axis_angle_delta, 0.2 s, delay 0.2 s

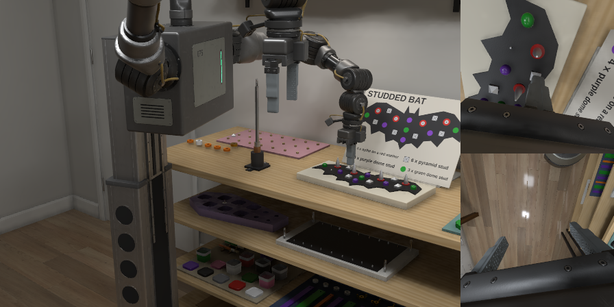R 477 -416 450, 0 0 -100, 0 100 0, 110. L 452 457 57, 0 -1 -100, 38 92 -1, 0. Base. Camera 804 -1465 679, -37 88 -29, 92 38 -2

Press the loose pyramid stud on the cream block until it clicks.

right position: 0.0 0.0 0.0
left position: 0.0 0.0 -0.4; rotation: 0.80 0.60 0.06 0.1; gripper: 0.0
base: 0.0 0.0 0.0
